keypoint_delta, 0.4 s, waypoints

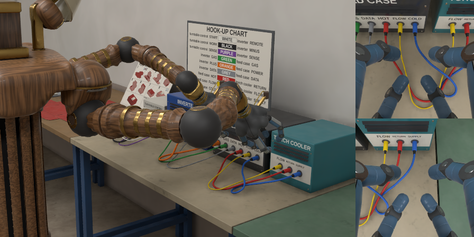R 326 593 1844, 54 73 41, 1 48 -88, 50, tips 0 -42 178, 42 0 179, 0 28 179, -27 0 178. L 189 592 2031, 55 73 41, 84 -49 -25, 50, tips 0 42 179, 42 0 179, 0 -28 179, -28 0 179. Base. Camera 821, 0 26 96, 100 -1 0

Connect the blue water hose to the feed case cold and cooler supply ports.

R478483484500500502498503494t500500500i500500500m500500500r500500500 L478482483503501498495504501t500500500i500500500m500500500r500500500 B500500500
